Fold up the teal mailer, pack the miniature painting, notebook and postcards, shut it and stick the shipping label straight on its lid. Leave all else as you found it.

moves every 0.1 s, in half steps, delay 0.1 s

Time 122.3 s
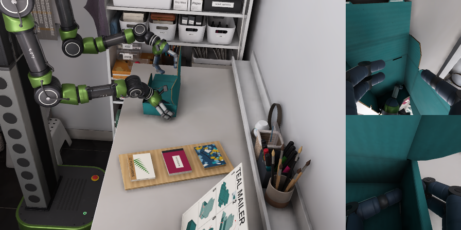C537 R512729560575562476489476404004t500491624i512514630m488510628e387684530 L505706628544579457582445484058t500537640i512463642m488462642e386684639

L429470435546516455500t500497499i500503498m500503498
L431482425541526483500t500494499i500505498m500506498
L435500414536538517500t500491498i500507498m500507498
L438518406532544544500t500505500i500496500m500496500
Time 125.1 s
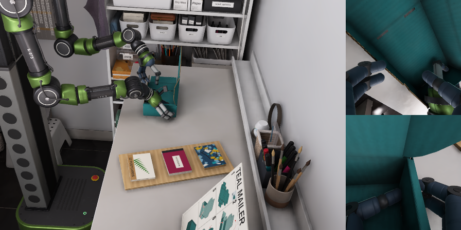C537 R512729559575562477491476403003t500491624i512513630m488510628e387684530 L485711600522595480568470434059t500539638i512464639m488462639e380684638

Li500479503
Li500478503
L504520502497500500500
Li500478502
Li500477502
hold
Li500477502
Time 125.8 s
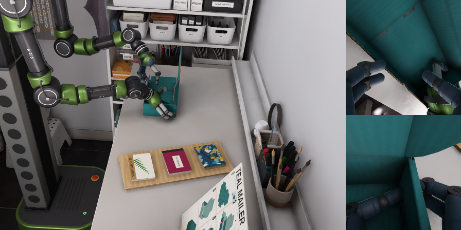C537 R512729559575562477492475404003t500491624i512513630m488510628e387684530 L486711600523595480568470434060t500539638i512463639m488462639e380684638

hold
Li500477501
Li500476501
R495540494493506495500
R495542491494506492500
R495544491494506490500
R495544491494508487500 Li500476502
R495546491494506487500
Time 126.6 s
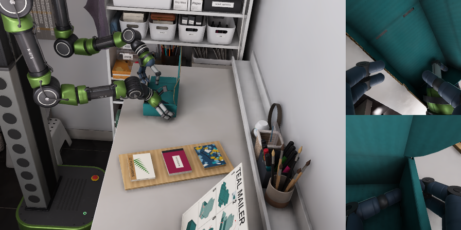C537 R512729559576561477492475404004t500491624i512513630m488510628e387684530 L486711600523595479568469434060t500539638i512463638m488462639e380684638

R495548491494506484500
hold
Li500475502
hold
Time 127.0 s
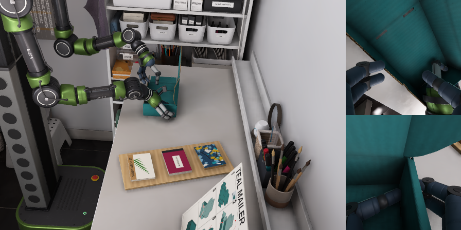C537 R513729559577559477491475404004t500490624i512513630m488510628e387684530 L486711600523595479568469434060t500539638i512463638m488462639e380684638

R494548492
hold
Li500474501
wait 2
R494540492496502493500
R495530494502500499500
R496520495504496502500
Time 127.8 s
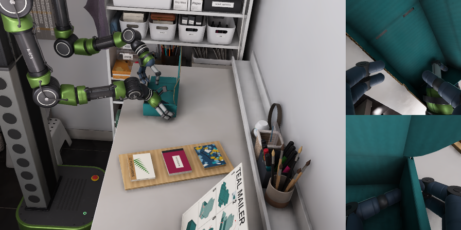C537 R512729559577560478492475403004t500491624i512513630m488510628e387684530 L486711600523595479568469434060t500539638i512462638m488462639e380684638

R495510497507494505500 Li500474502
R496512495505490503500
R495514494504486502500
R496518493503488500500t500504499i500491496m500494498 L498520501
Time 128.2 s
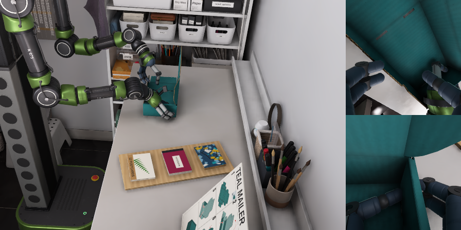C537 R512729559576561481493477403004t500492624i512514630m488511628e386684530 L486711600522595479569470434061t500539638i512461638m488462639e380684638

R495522491500488500500
R495526491500490500500
R495532491499490498500
R495536491500490497500 Li500475502
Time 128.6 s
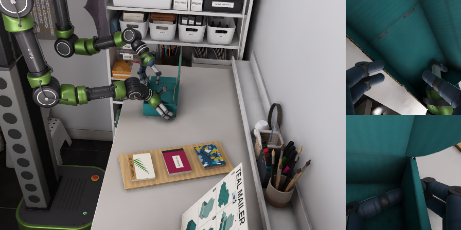C537 R512729559577560480494475403003t500492624i512514630m488511628e386684530 L486711600522595479569470434061t500539638i512462638m488462639e380684638

R494540490499490496500
R494544490498490494500
R495546488496490493500
R494548490 Li500475502
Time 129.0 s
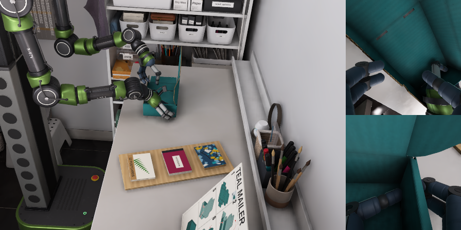C537 R513729559578560479495473404004t500491624i512514630m488510628e387684530 L486711600523595479568469434060t500539638i512462638m488462639e380684638

Li500476503
hold
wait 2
R496538493506496498500
R495528494505498503500 Li500475502
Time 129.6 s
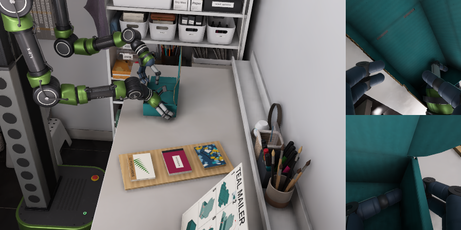C537 R513729559578559479496471404004t500491624i512514630m488510627e387684530 L486711600523595479568469434060t500539638i512462638m488462639e380684638

R497516497505500506500
R496508498503502510500
R496504498504504520500
R497504497506504529500
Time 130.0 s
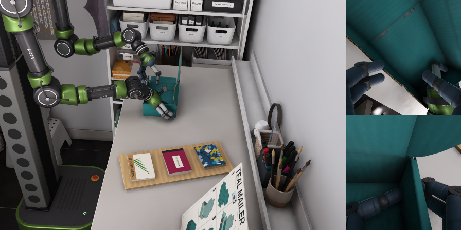C537 R512729559575562478494473404004t500491624i512514630m488510628e387684530 L486711600522595480569470434061t500539638i512461638m488462639e380684638

R497504497507504536500 Li500478503
R497502497509504535500 Li500479503
R499504498513498528500
R499504498518492518500t500506497i500493497 Li500480503
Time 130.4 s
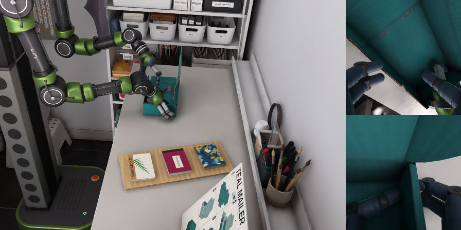C537 R512729559563575479496476403004t500490625i512513629m488510629e393683532 L486710600522595480569470434061t500539638i512460638m488462639e380684638

R500504497522486513500
R500504497521486509500
R500508497515490503500i500494498 Li500481504
R499512496509496495500
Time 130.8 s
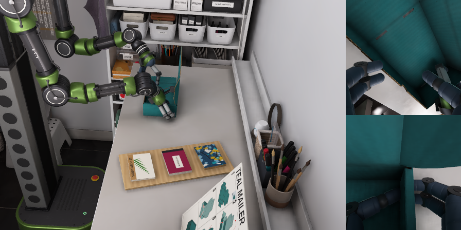C537 R512729559557582491503487401004t500490626i512513629m488510629e396682531 L486711600522596480569470434061t500539638i512460638m488462639e380684638

R497516497504498489500 Li500482504
R497520497501500489500t500507496i500495499
R497522497499504490500
R497524497498506491500
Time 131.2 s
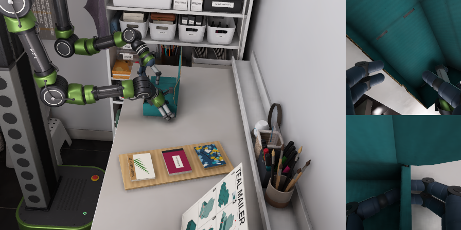C537 R512730559562579495504491401004t500490626i512513629m488510629e394683530 L486710600522595480569470434061t500539638i512461639m488462639e380684638

R497528497496508493500t500506497i500493497
R499530498495510491500 Li500481503
R499532498494510490500
R497534500494510487500
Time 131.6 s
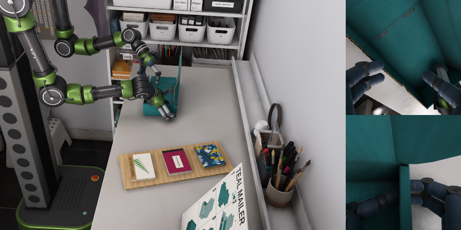C537 R512730559563577492500490400004t500489626i512511629m488510628e393683530 L486710600522595480569470434061t500539638i512461639m488462639e380684638

Li500482503
hold
R499534498494506490500
hold
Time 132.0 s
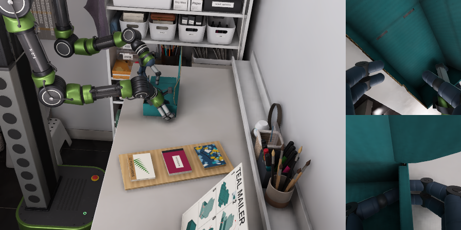C537 R512730559563577491498490401004t500489626i512511628m488509628e392683530 L486710600522595480568470433061t500539638i512461639m488462639e380684638

hold
hold
R499528498498504494500 L498504501
R499520498500504497500 L495488504
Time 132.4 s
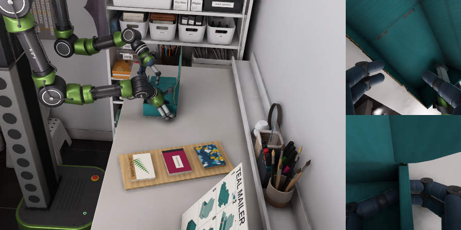C537 R512730559563577490497489401004t500489626i512511628m488509628e392683530 L486710600522595480568470433061t500539638i512461639m488462639e380684638

R500512500503504500500 L494476508
R499506498504504502500 L489470512496500498500i500485501
R500504487 L486476517490506495500i500497499
R498504476502502499500 L483484523487510490500i500512498
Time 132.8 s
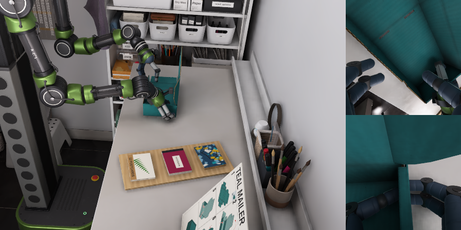C537 R512730559561579492497492400004t500489626i512511628m488510628e393683530 L485707601522595479568469434069t500539638i512445642m488462639e379684638

R497504466 L481494527482514489500i500515497
R494506463 L479502531481516487500i500513498
R493506461 L478506532481516487500
R494506463 L476508534483516486500
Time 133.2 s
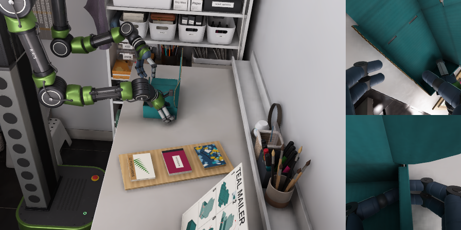C537 R512730554561579492497492400004t500489626i512511629m488510628e392683530 L482705606526591467560458432061t500539638i512460639m488462639e374684638

R496506461 L479508534483516486500
R497506463 L479508534481518487500
R498510473500500497500 L479506534481518487500
R495514485500500494500 L479506531482516489500
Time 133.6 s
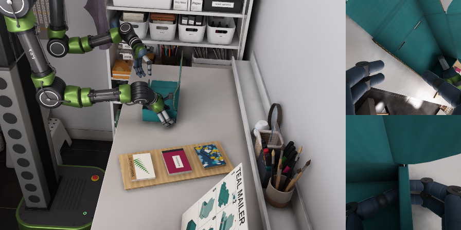C537 R512730548561579492496492400004t500489626i512511629m488510628e391683529 L478707612529584455549446432061t500539638i512461639m488462639e369683636

R495518494501500492500 L484504521488510492500
R496522495501500492500
L498502501499502498500
R496524495499498493500t500508496 L500500497
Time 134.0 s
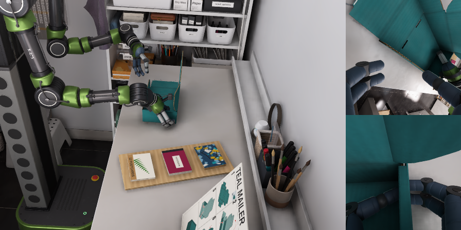C537 R512730547563577492496493400004t500489626i512511629m488510628e390683528 L476707615530579447542439433061t500539638i512461639m488462639e369683634

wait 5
L502502496
hold
hold
L503500497
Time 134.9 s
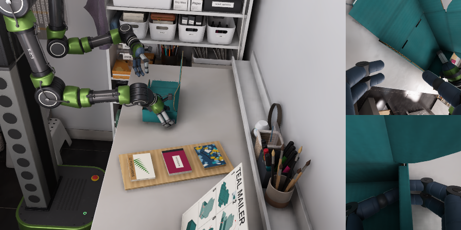C537 R512730547563577492496493400004t500489626i512511629m488510628e390683528 L476707615530579447542439433061t500539638i512461639m488462639e369683635

hold
hold
hold
L510530481500502500500
L521558466502504499500
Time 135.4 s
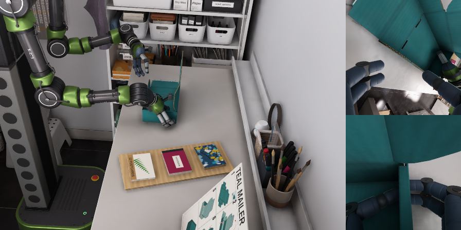C537 R512730547563577492496493400004t500489626i512511629m488510628e390683528 L476707615530579447542439433061t500539638i512461639m488462639e369683635

L537568458506510500500
L550556457513516500500
L565532453525528495500
L571514445533538490500
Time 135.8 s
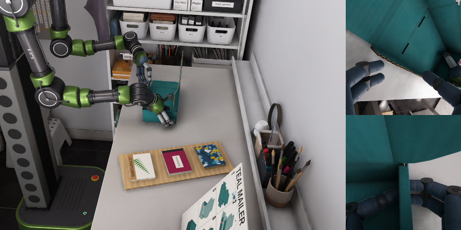C537 R512730547563577492496493400004t500489626i512511629m488510628e390683528 L481717609528581448539441429061t500539638i512461639m488462639e374684637

L575504434540550485500
L567506424542554485500
L542516417544554494500i500502499
L511524412545548506500
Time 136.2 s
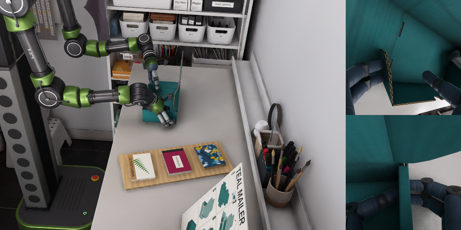C537 R512730547563577492496492400004t500489626i512511629m488510628e390683528 L493720599522589460513457411061t500539638i512461639m488461639e393683638

L479530413541542517500
L458528423535534520500i500499500
L462520449521522516500m500502500
L477510473511510509500
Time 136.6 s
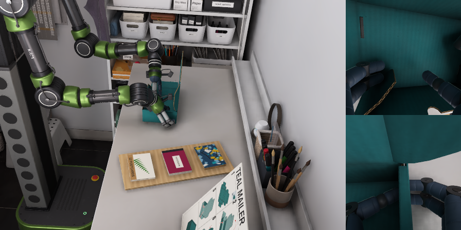C537 R512730547563577492496493400004t500489626i512511629m488510628e390683528 L492724585507598480490480402061t500539638i512463638m488461639e406681632

hold
L501500502500498500500m500502500
L522496526489490491500
L541492552479480484500
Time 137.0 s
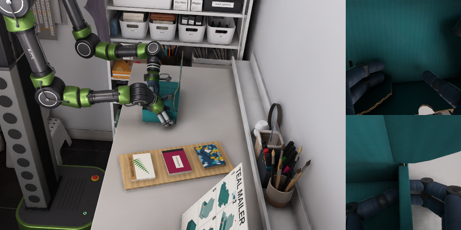C537 R512730547563577492496493400004t500489626i512511629m488510628e390683528 L489726582503599484486485402061t500539638i512462638m488462639e407680631

L541486576463466481500
L527476584454460484500
L504454573460462487500m500499500
L488430550472472492500
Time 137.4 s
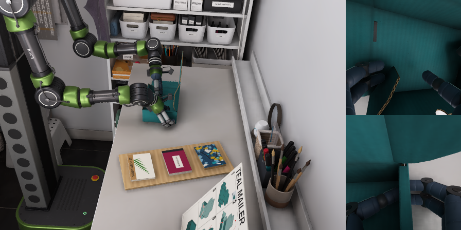C537 R512730547563577492496493400004t500489626i512511629m488510628e390683528 L495723593515593468500467405060t500539638i512462638m488463639e401682636

L479416534483478496500
L482418531490480501500
L503446556498476507500
L529478586506470513500
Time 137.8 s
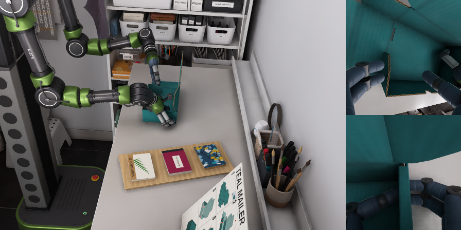C537 R512730547563577492496493400004t500489626i512511629m488510628e390683528 L493710601525588458513454412060t500539638i512462638m488462639e392684638

L548504609511466519500
L558514614513464521500
L564518603514464522500
L571518584514462522500
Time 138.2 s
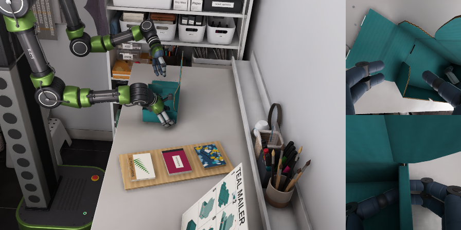C537 R512730547563577492496493400004t500489626i512511629m488510628e390683528 L499708618523591467534460415060t500539638i512462638m488462639e397683640

L588520538515454524500
L597526496516450525500
L582542464515458521500
L552560456514470514500
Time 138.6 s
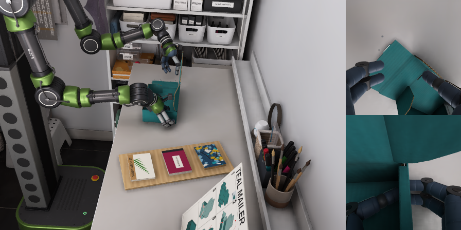C537 R512730547563577492496492400004t500489626i512511629m488510628e390683528 L513712628516596479560474424060t500539638i512462638m488462639e410680642

L512568458512486508500
L479566466511500504500
L444544474509516495500
L424522476511532485500
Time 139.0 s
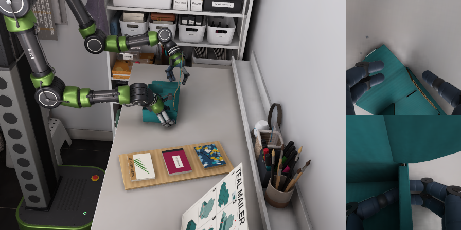C537 R512730547563577492496493400004t500489626i512511629m488510628e390683528 L518723622510599488570484431060t500539638i512462638m488462639e414678639

L426504463521554466500
L445498445534572450500
L474500423549578443500
L501504412554572443500
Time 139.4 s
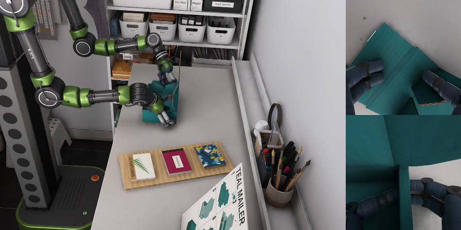C537 R512730547563577492496493400004t500489626i512511629m488510628e390683528 L507726617524597495546484413060t500539638i512462638m488462639e400682637

L534504413546554455500
L554502425531538471500
L547500450517520486500
L528500474
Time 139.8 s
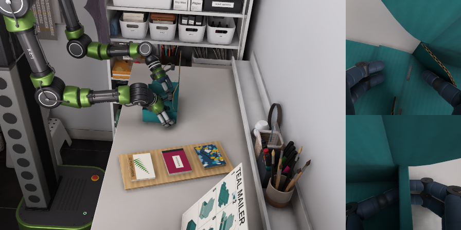C537 R512730547563577492496493400004t500489626i512511629m488510628e390683528 L511726603551586507510502400060t500539638i512462638m488462639e397683635

hold
L500496500
L485478510491498505500
L471458522483496511500t500502500
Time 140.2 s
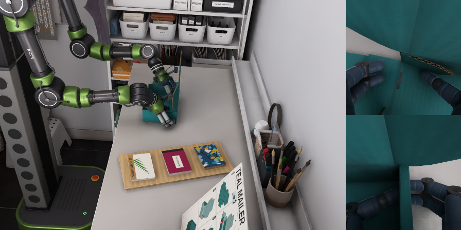C537 R512730547563577492496492400004t500489626i512512629m488510628e390683528 L514725600553584507506505400059t500538637i512462638m488462639e400682633

L465442533477494517500
L466436537473492518500
L474432540467488517500
L480434541467488517500
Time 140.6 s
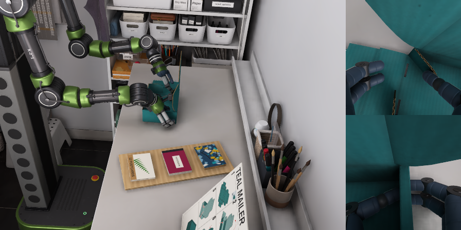C537 R512730547563577492496493400004t500489626i512512629m488510628e390683528 L509717605547588499508494401061t500540637i512462638m488462639e397683635

L488454529476492512500t500499500
L495476515
hold
hold
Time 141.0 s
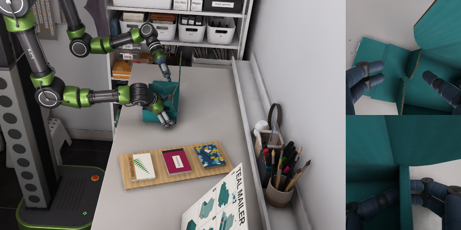C537 R512730547563577492496493400004t500489626i512512629m488510628e390683528 L506708610540591487515480403060t500539637i512462638m488462639e398683637

hold
L500500497
hold
R495522497500500494500t500511494i500491496m500492497 L495498512495496504500
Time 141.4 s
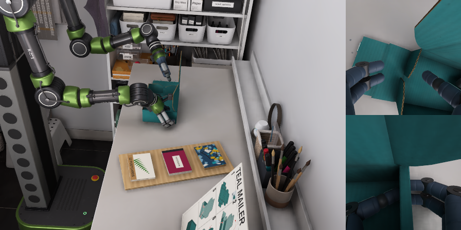C537 R512730547563577492496493400004t500489626i512512629m488510628e390683528 L506708610540591487515480403060t500539637i512462638m488462639e398683637

R493516498502502496500t500512492i500490495 L479494549482486510500
R493510498502504499500m500491496 L468492583472476516500
R492506499503506500500i500490495 L470498597467472520500
R492502499504506502500t500508496i500494498m500495498 L484510590473472521500
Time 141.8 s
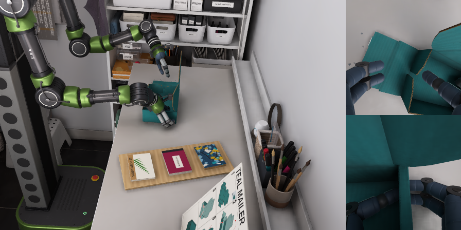C537 R512730547562578491494493400004t500489626i512511629m488510628e390683528 L503708619536591480525471408060t500539637i512462638m488462639e396683639

R492500499503504500500t500501500i500499500m500499500 L509530569486476520500
R494500500t500499500i500501500m500501500 L532546549499482517500
Rt500498500i500503500m500502500 L550558534506484516500
R497500500t500497499i500504499m500503499 L552558524507486515500
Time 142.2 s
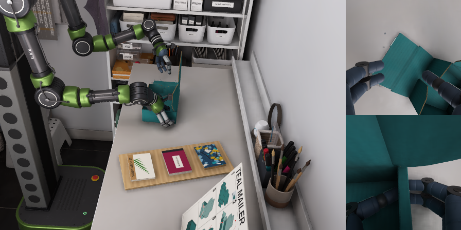C537 R511730547561579491492494400007t500488627i512512629m488511629e390683528 L505713631528593477540467415060t500539637i512462638m488462639e398683641

Rt500494500i500507500m500507500 L534538513
R494490500t500489501i500508501m500511501 L515516505
R489472499t500491502i500507502m500509502
R484452500500500500500 L497498500502500499500
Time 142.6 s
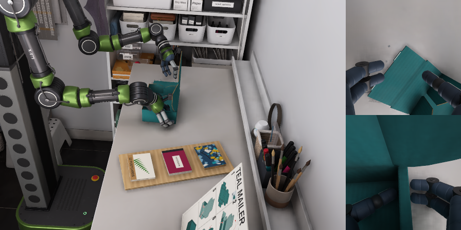C537 R511729547561579491492494400023t500479628i512520629m488519629e389683528 L511720633524595480547471416060t500539637i512462638m488462639e405681642

R480440501500500503500
R477436504501500507500t500499501m500501501
R474436506502500512500
R471438512502500514500t500504500i500495500m500496500
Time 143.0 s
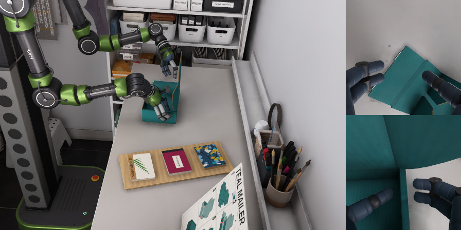C537 R507719547559580491492495400029t500476629i512522630m488523630e388684528 L510719633524595481546471416060t500539637i512462638m488462639e404681642

R471446522504500517500t500505500m500495500
R472456535508496519500i500495500m500495500
R474470553514492520500t500504500i500495500m500495500
R475484563520490520500t500504500i500495500m500495500
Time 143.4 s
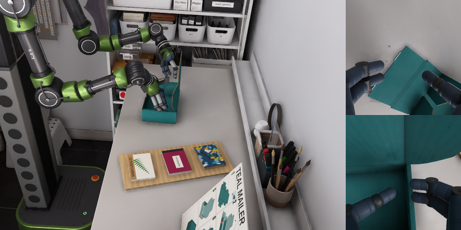C537 R503710552551586494494497400020t500480629i512517630m488518630e389683529 L510719633524595481546471416060t500539637i512462638m488462639e405681642

R479500565520490520500t500504500i500495500m500495500
R484512561518490518500t500504500i500495500m500495500
R489522552511492517500t500504500i500495500m500495500
R491530542507494515500t500504500i500495500m500495500
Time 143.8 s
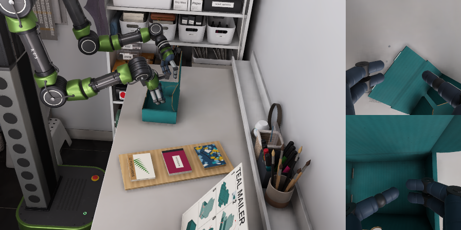C537 R499711563541591507500508400009t500485629i512512631m488512631e393683530 L511719633524595481546471416060t500539637i512462638m488462639e404681642

R493536538506494513500t500504500i500495500m500495500
R493540532505494512500t500504500i500495500m500495500
R495540522t500504501i500496500m500495500
R496538511501498504500t500504501m500497500
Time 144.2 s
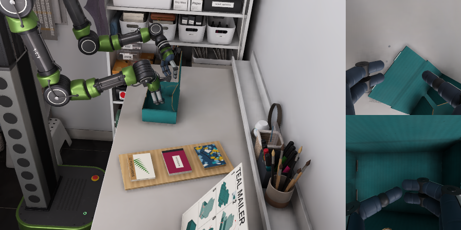C537 R498717570533594511502511401000t500490629i512506631m488506631e396682531 L511719633524595481546471416060t500539637i512462638m488462639e404681642

R497538505t500501500i500499500m500499500
R497538503t500505497i500496498m500496498
R497538500t500510492i500491495m500491495
R497536500t500515488i500488492m500488492
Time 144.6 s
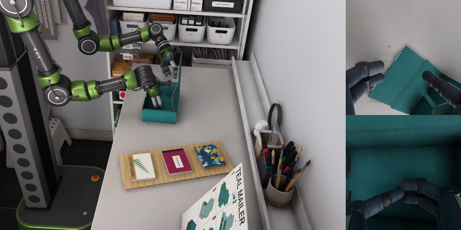C537 R498724571531594511503511401000t500494629i512503630m488503630e396682531 L510719633524595481546471416060t500539637i512462638m488462639e404681642

R499536498t500510493i500492495m500492495
R499534498t500504498i500497498m500497498
R499532498t500500501i500501501m500500501
R496528498t500497502i500503502m500503502
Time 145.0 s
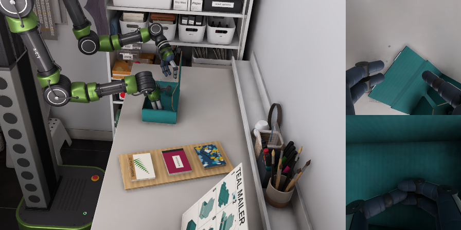C537 R498730571531594511503511401000t500496627i512501629m488501628e396682531 L510719633524595481546471416060t500539637i512462638m488462639e404681642

Ri500502501 L499500498
Ri500501500
hold
R494522500
